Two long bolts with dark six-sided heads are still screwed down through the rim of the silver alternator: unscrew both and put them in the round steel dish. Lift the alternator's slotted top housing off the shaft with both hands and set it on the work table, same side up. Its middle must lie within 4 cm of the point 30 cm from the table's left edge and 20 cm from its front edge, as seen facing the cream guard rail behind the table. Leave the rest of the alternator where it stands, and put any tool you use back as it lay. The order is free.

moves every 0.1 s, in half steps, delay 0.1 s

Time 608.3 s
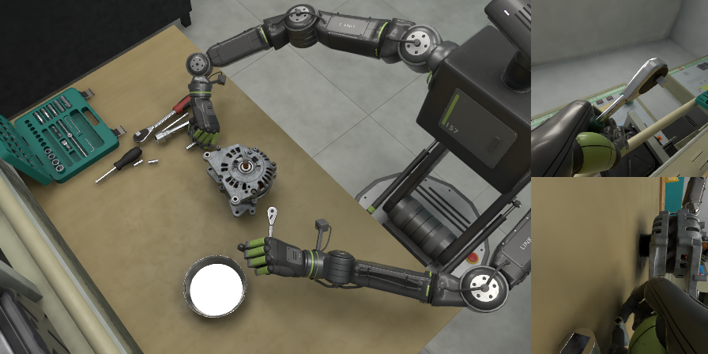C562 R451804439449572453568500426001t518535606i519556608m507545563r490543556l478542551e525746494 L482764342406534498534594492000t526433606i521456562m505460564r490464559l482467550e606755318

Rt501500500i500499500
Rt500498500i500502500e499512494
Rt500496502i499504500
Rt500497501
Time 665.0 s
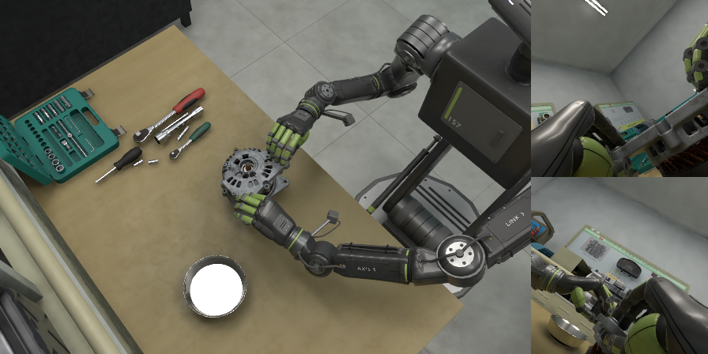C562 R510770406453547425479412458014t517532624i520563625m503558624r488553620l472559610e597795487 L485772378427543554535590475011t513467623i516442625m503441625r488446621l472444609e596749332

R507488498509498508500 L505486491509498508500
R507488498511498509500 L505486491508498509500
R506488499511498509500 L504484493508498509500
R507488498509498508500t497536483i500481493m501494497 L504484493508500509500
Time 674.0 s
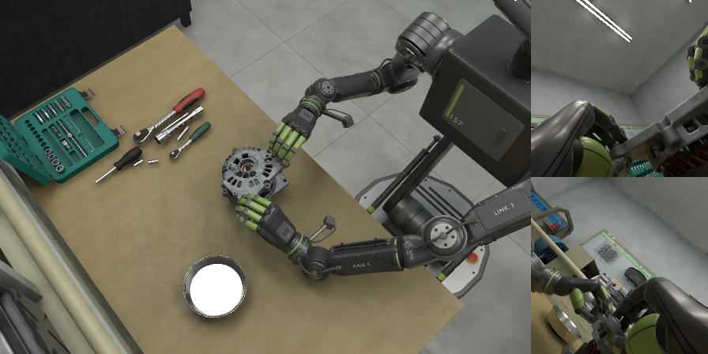C562 R511770407446547430492415448015t516532624i519565625m504558625r488553620l472559610e598792488 L486772378421523557521597489009t515467623i521443625m503442624r488446621l472444609e595756345

R502500501496500492500 L504492501492500491500
R502500501496500492500 L504492501491502492500
R502502501495498491500 L503494503491502492500
R500502503495498491500t493534483i501478492m500495499 L502492504492500491500
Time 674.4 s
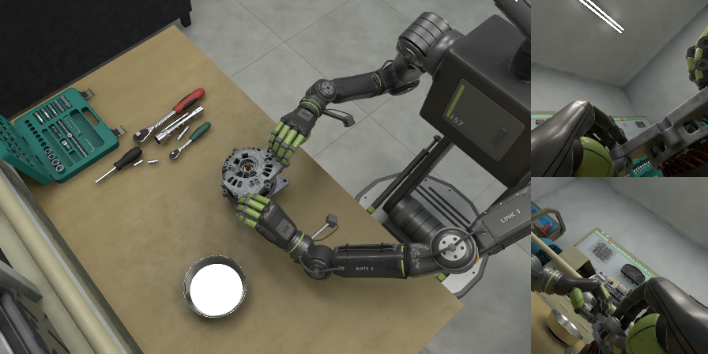C562 R511771407449546427486412454015t514532624i519565625m504559625r488553620l472559610e599793486 L486772378424532556527595483009t515468623i521444624m503443624r488446621l472444609e596753338

R502500501496500492500 L503492503492500491500
R502500501 Lt503468485m502508496
hold
Rt496534483i500479492m501493497 L503496500498500499500
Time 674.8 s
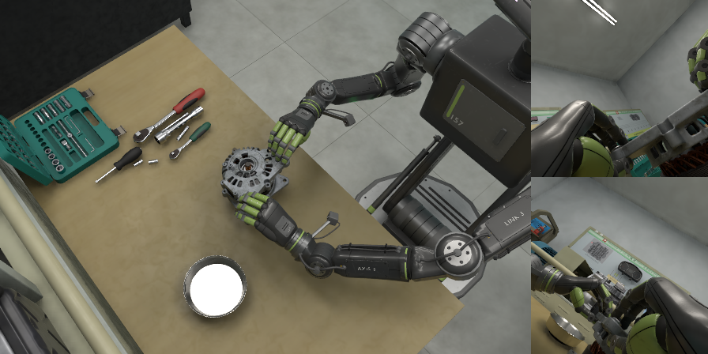C562 R511771407451546426482411457015t513532624i521565625m503560625r488553620l472559610e600793486 L486771378425537555531593480010t515468623i521444624m504443623r488446621l472444609e597751335

hold
R501498498503498500500
Rt499532485i498482494m501490497
L502496501
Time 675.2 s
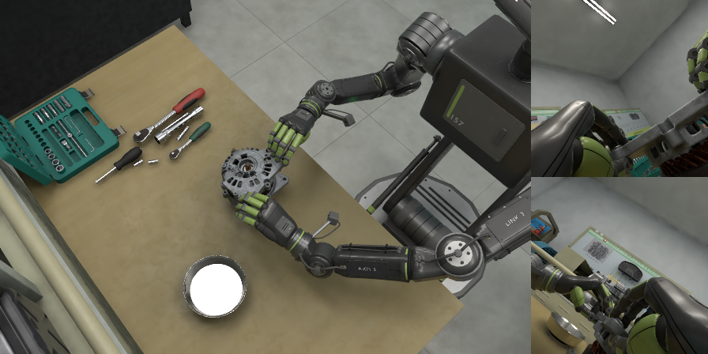C562 R511771407451546426482411457015t511533623i524564625m504561626r487554620l472559610e600793486 L486772378425538555532593479010t515468623i521444624m504443624r488446621l472444609e597751335

hold
R503500500501500498500t500533484m501490496 L504498501497500497500
R504504498498500496500 L504500501494500495500
R504506498498500493500t501533484i497482493e499498507 L504502501494502495500
R504506498498498493500e496494515 L502502501494502492500
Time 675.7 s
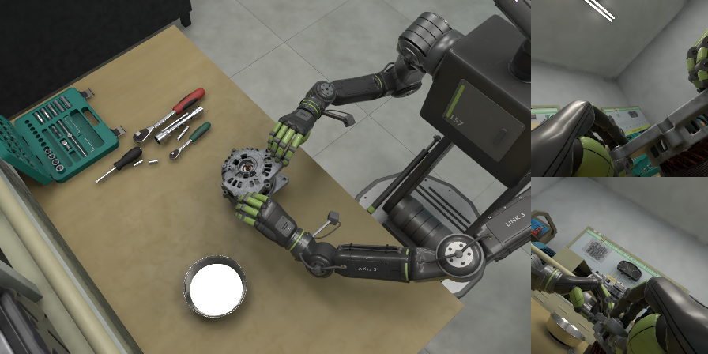C562 R511771407452545425480411459014t510533623i524564625m504561626r487554620l472559610e601793485 L486772378426541554534591477010t515468623i521444624m504443623r488446621l472444609e597750334

R505508497498498493500t503532485r501497499e496494517 L502504501494500492500
R505510497496498492500e497494516 L504506501492500494500
Rt505532486i497481493m501489496 L504506501494500495500
hold
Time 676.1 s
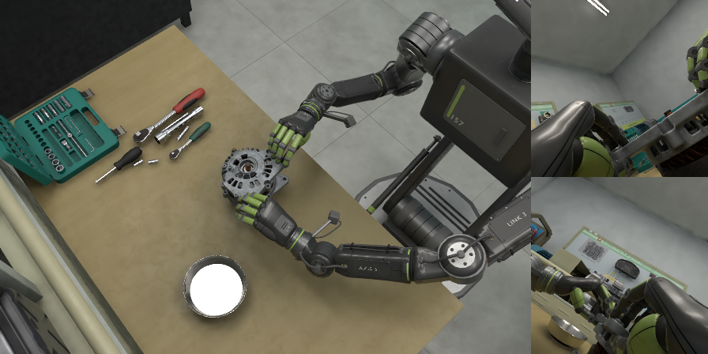C562 R512772407454544423477410463014t509534623i523564625m504562626r488557621l472559610e601792487 L486773378428545552537589474010t515468624i521444624m504443623r488446621l472444609e597749332

Rt507531486
hold
Rt508531485m501488495
R501502498 L502500501
R501498498t509531486 L502496501
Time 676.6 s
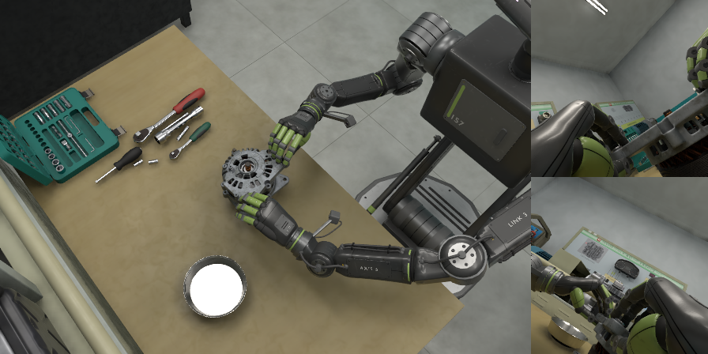C562 R512772407454544423477410463014t510534623i522564625m504562626r488557621l472559610e601792487 L486773378428546552537589474010t515468623i521444624m504443623r488446621l472444609e597749332

L502494501
R504500498 L503496500
Rt509531485i498480492
hold
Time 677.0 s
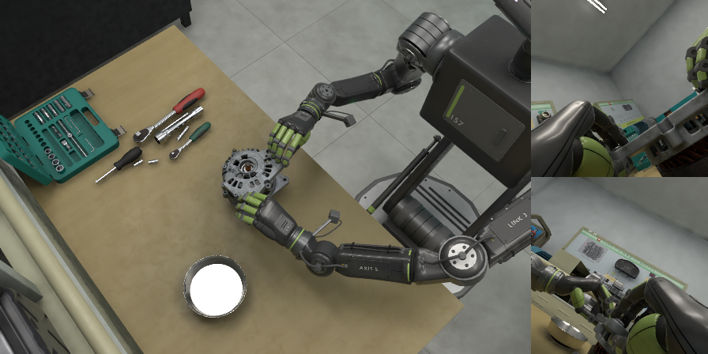C562 R511772407454544423476410463013t512534623i522564625m504562626r488556621l472559610e600792487 L486772378428546552538589473010t515468623i521444624m504443623r488446621l472444609e597748331

hold
Rt504517494i499490497m500494498r500498499
Rt499500500i500501500m500500501r500501500
Rt499498500i500502500m500502500r500502500l500502500 Lt503466485m500507497
Rt499496500i500504500m500505500r500504500l500505500
R503500500t500489500i500510500m500509499r500512500l500514500
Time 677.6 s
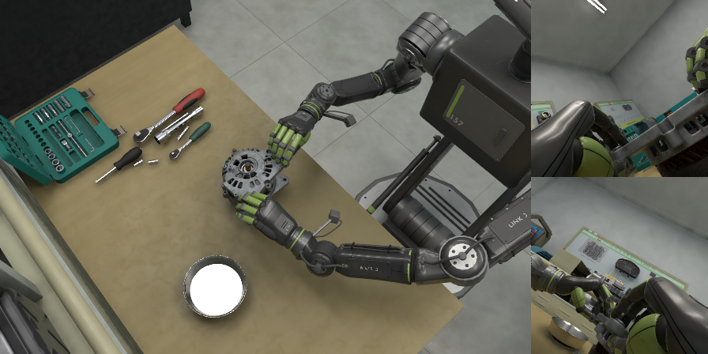C562 R512772407454545423476411462019t512532624i522567625m503565626r488559621l472561610e600792488 L486772378428546552538589473010t515468624i521444624m504443624r488446621l472444609e597748331

Rt502484500i499516500m501512499r500520500l500518500
Rt503488501i499512500m501511500r500516501
Ri499502500m500506500
hold
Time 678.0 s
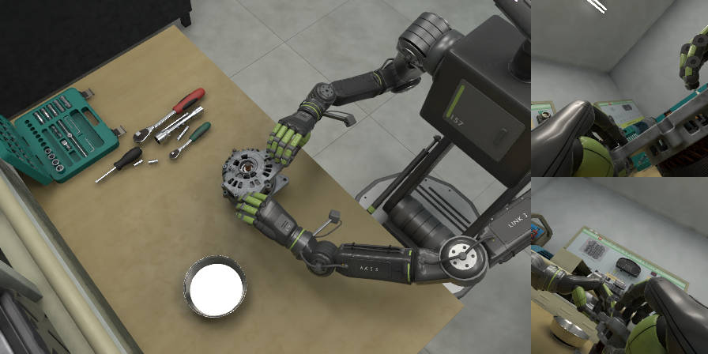C562 R512772407455545423476411462047t514517624i521580625m504577625r487577621l472579610e600792488 L486772378428546552538589473010t515468624i521444624m504443624r488446621l472444609e597748331

hold
hold
Ri500499500
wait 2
Rm500499500
R508496509
R518496528
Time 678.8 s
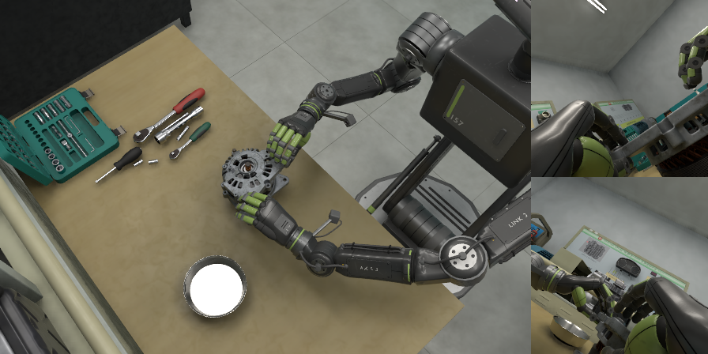C562 R512772407455545423476411462045t515517625i521577625m504577625r487578622l472579610e601792489 L486772378428546552538589473010t515468624i521444624m504443624r488446621l472444609e597748331

R521498543
R514498550501502498500
R493500559504504498500
R466502570506504499500
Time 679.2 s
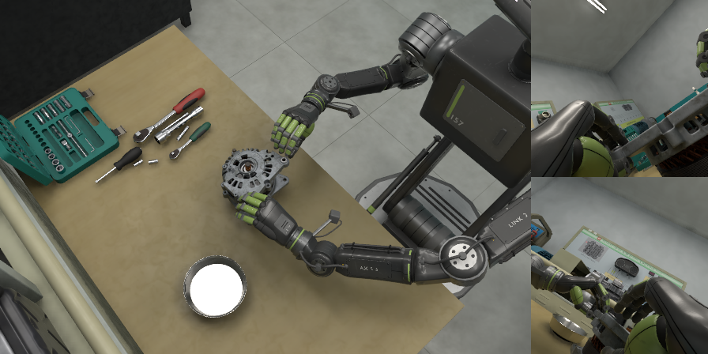C562 R514772416454546424475411461045t515517625i521577625m504577625r487578622l472579610e607789492 L486772378428546552538589473010t515468624i521444624m504442624r488446621l472444609e597748331

R445506571506506499500
R434510562507506498500e451492525
R425518550507506498500e441494522
R417526535507506498500 Lt503466484i500516493m500507497
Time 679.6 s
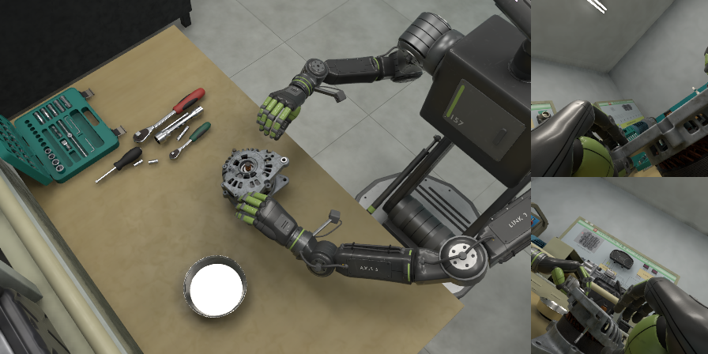C562 R502775431452550428472414458045t515517625i521577625m504577625r487578622l472579610e597788496 L486772378428546552538589473010t515468624i521444624m504443624r488446621l472444609e597748331

R422528519507506498500
R437524505506504499500
R456518490 Li497514495
R472514477503502500500
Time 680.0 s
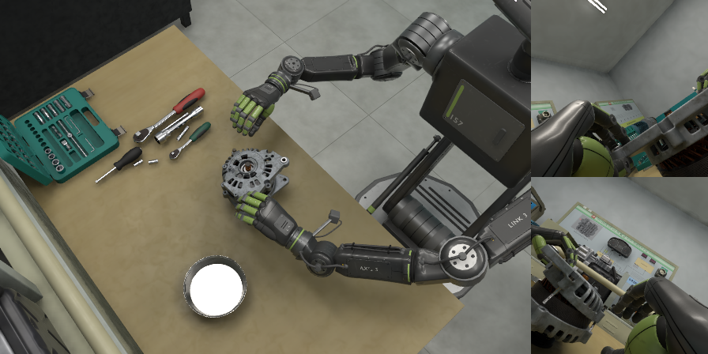C562 R486781434451553431470415456045t515517625i521577625m504577625r487578622l472579610e585789494 L486772378428546552538589473010t515468624i524443624m503443624r488446621l472444609e597748331

R483508476
Li498516493
hold
hold
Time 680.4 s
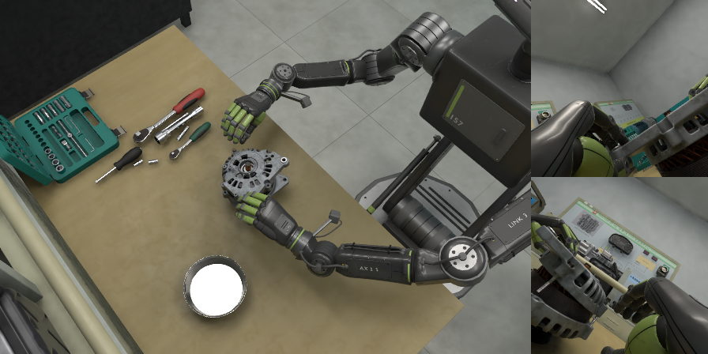C562 R482783431450554432470416455045t515517625i521577625m504577625r487578622l472579610e582789493 L486773378428546552538589473010t515467624i521443625m503442624r488446621l472444609e597748331

Lt504467484i500517492m501507497
R504496495
R505496484
R507496475 Li498515494
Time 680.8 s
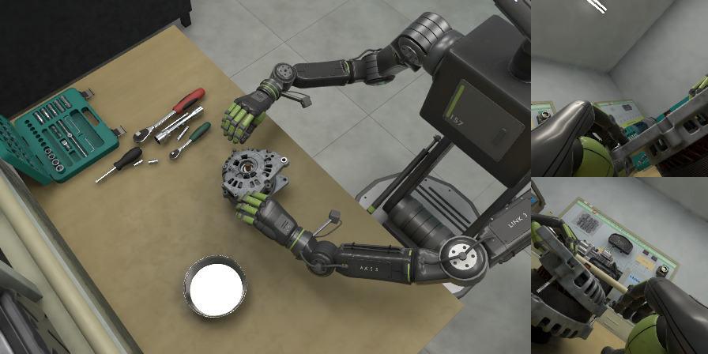C562 R483783430450554432469416455045t515517625i521577625m504577625r487578622l472579610e583790492 L486772378428546552538589473010t515467624i523443624m503442624r488446621l472444609e597748331

R506496479
R503498487
R501498493
R501498496
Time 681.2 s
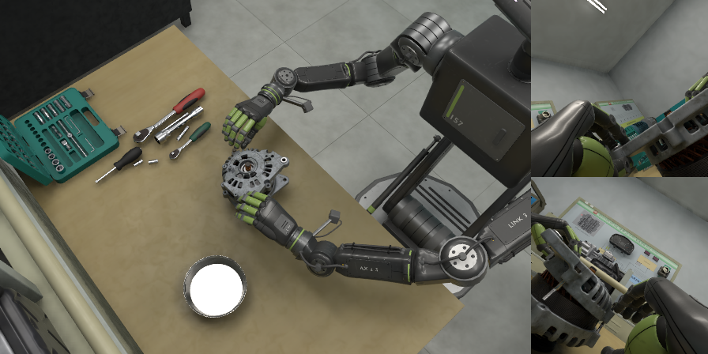C562 R483783426450554432469416455045t515517625i521577625m504577625r487578622l472579610e582790491 L486772378428546552538589473010t515467624i523443625m504442624r488446621l472444609e597748331

hold
hold
R498496496i500501500
R495496496
R494498498i500502500
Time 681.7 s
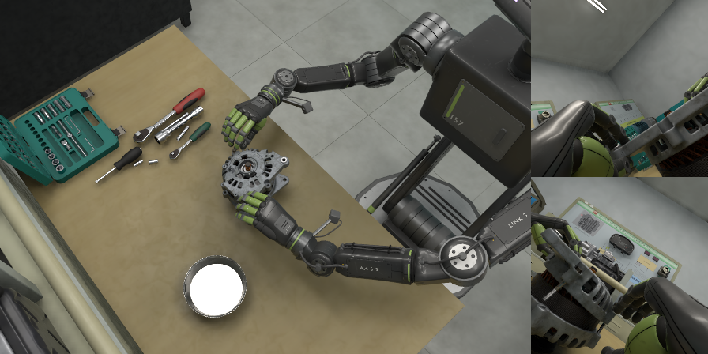C562 R483782426450554432469416455044t515517625i521575625m504577625r487578622l472579610e581790491 L486772378428546552538589473010t515467624i522443625m504442624r488446621l472444609e597748331

R494498498i500503501
R494496498i500504501
R494498498i500506501
hold
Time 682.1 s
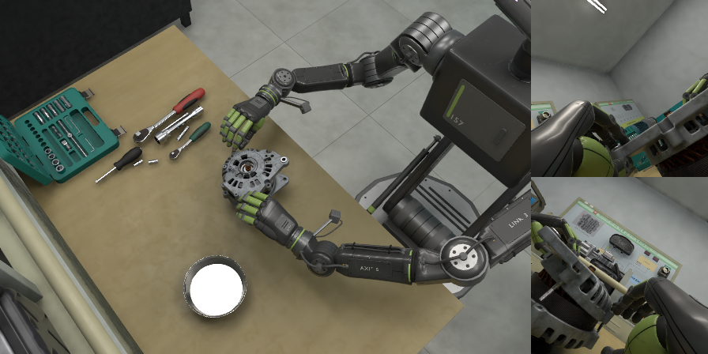C562 R482782426450554432470416455043t515517625i521573625m504577625r487578622l472579610e580790491 L487772378428546552538589473010t515467624i522443625m504442624r488446621l472444609e598748331

R497498497i500508501
Ri500509501
hold
Ri500510501
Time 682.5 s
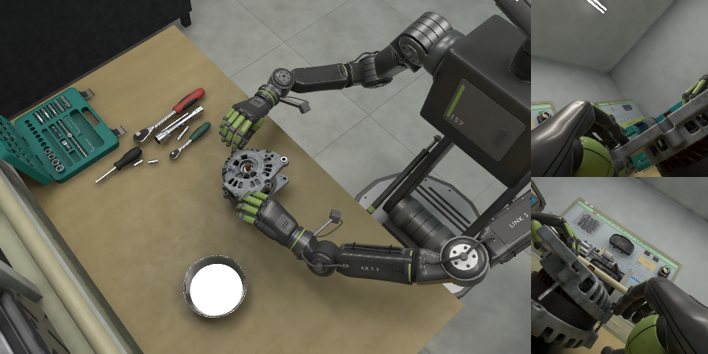C562 R481782426450554432470416455043t515517625i521573625m504577625r487578622l472579610e580790491 L487772378428546552538589473010t515467624i522443625m504442624r488446621l472444609e598748331

R497496495i500511500
hold
R497496495i500512500
Ri499513501
Ri499514501
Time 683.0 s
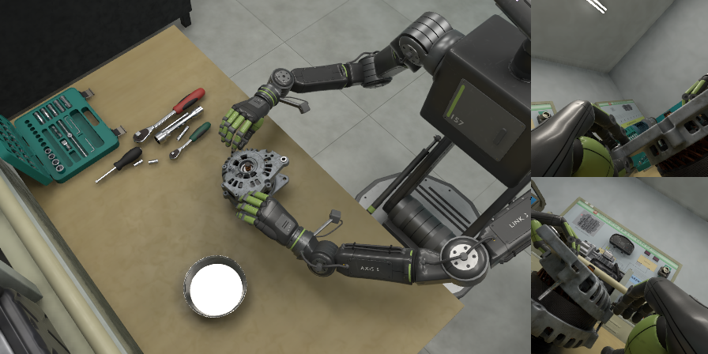C562 R481782426450554432470416455043t515517625i521573625m504577625r487578622l472579610e580790491 L487772378428546552538589473010t515467624i522443625m504442624r488446621l472444609e598748331

hold
Ri500514501
R498496496i500515501
R503496500
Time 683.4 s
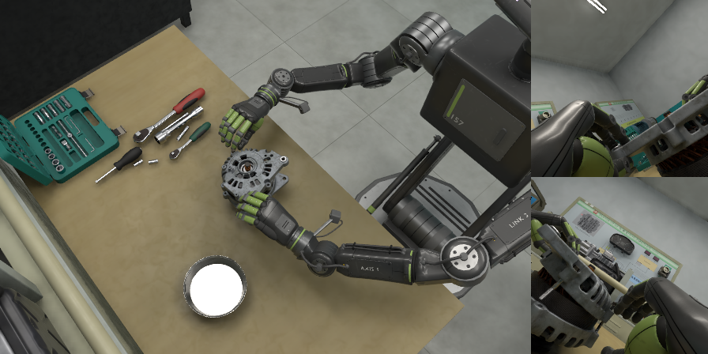C562 R481783426450554432470416455044t515517625i521575625m504577625r487578622l472579610e580790491 L487772378428546552538589473010t516467624i522443625m504442624r488446621l472444609e598748331

R506496505i500515500
R502494507 Lt504466483i498516493m501506498
R496494502
R493494499i501497500
